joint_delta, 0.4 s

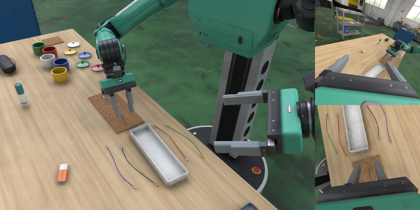R joints 40 39 -50 115 -116 79 -14, 529 -107 856, 14 44 -88, 95 -31 0, 42. L joints 38 60 -20 102 -62 60 -38, 617 305 1110, 39 -86 -32, -88 -45 13, 110. Torso joints 623. Camera 981 473 1435, -58 -55 -60, -69 72 1

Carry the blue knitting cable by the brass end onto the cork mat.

R539539545548572554520508
